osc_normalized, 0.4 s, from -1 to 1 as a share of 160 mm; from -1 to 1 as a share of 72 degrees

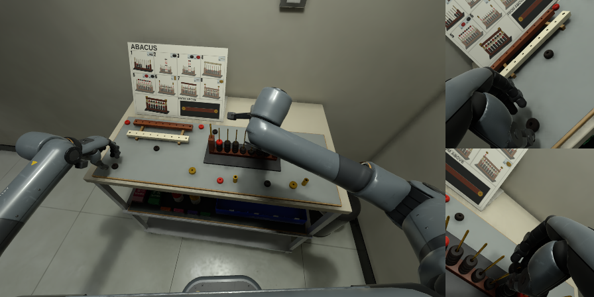R 569 -119 156, 0 0 -100, 99 -15 1, 16, tips 17 28 124, 25 60 125, 6 61 125, -13 41 61. L 530 387 62, 0 0 -100, -95 32 0, 34, tips 17 -22 124, 26 -72 124, 6 -72 124, -13 -40 66. Camera 125 -2 635, 62 -2 -79, -3 -100 0

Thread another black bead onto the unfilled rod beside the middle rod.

[0.003, 0.000, -0.106, 0.000, 0.000, 0.000, 0.98, -0.010, 0.006, 0.000, 0.000, 0.000, 0.000, 0.000, 0.000, 0.000, -0.001, -0.001, -0.006, 0.000, 0.000, 0.000, 0.000, 0.000, 0.000, 0.30, 0.000, 0.000, 0.000, 0.000, 0.000, 0.000, 0.000, 0.000, 0.000, 0.000, 0.000, 0.000]
